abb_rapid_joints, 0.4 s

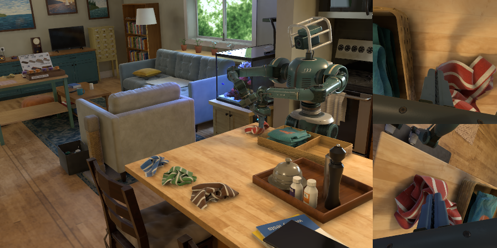R joints 88 44 -92 101 117 -71 18, 416 -88 104, -24 49 -84, -49 69 54, 2. L joints 86 16 -87 76 88 -90 -131, 517 39 78, -2 -3 -100, -18 -98 3, 2. Torso joints 459. Base. Camera 2107 1427 843, -56 -76 -33, -79 61 -5
T_ROB_R: MoveAbsJ [87.8,43.9,-91.6,101.1,117.1,-71.3,17.6], vmax, fine, tool0;
T_ROB_R: g_MoveTo 2.0;
T_ROB_L: MoveAbsJ [86.0,15.7,-87.3,75.7,87.6,-89.8,-130.5], vmax, fine, tool0;
T_ROB_L: g_MoveTo 2.4;
Set_torso [458.6];
Set_base [0.0,0.0,0.0];

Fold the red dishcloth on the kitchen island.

T_ROB_R: MoveAbsJ [93.1,44.2,-89.8,102.0,117.5,-76.2,13.2], vmax, fine, tool0;
T_ROB_R: g_MoveTo 3.0;
T_ROB_L: MoveAbsJ [89.7,17.7,-85.8,79.0,91.3,-94.0,-112.9], vmax, fine, tool0;
T_ROB_L: g_MoveTo 3.2;
Set_torso [459.5];
